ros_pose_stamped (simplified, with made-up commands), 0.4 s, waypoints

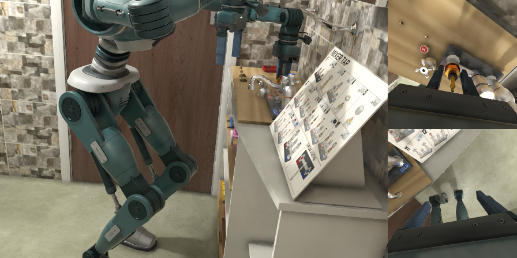R 397 -125 969, 0 0 -100, 0 -100 0, 110. L 482 234 843, 0 0 -100, 60 -80 0, 40. Base. Camera 751 -1168 1204, -36 85 -38, 91 41 7
right_pose: {position: {x: 0.3973, y: -0.1255, z: 0.9687}, orientation: {x: 1.000, y: 0.000, z: 0.000, w: 0.000}}
right_gripper: {position: 0.1100}
left_pose: {position: {x: 0.4825, y: 0.2341, z: 0.8425}, orientation: {x: 0.948, y: 0.317, z: 0.001, w: 0.001}}
left_gripper: {position: 0.0404}
base: {forward: 0.0000, left: 0.0000, turn_left: 0.000}

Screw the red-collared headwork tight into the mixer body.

right_pose: {position: {x: 0.3973, y: -0.1255, z: 0.9686}, orientation: {x: 1.000, y: 0.000, z: 0.000, w: 0.000}}
left_pose: {position: {x: 0.4824, y: 0.2334, z: 0.8419}, orientation: {x: 0.794, y: 0.608, z: 0.001, w: 0.000}}
left_gripper: {position: 0.0164}
base: {forward: 0.0001, left: -0.0004, turn_left: 0.000}
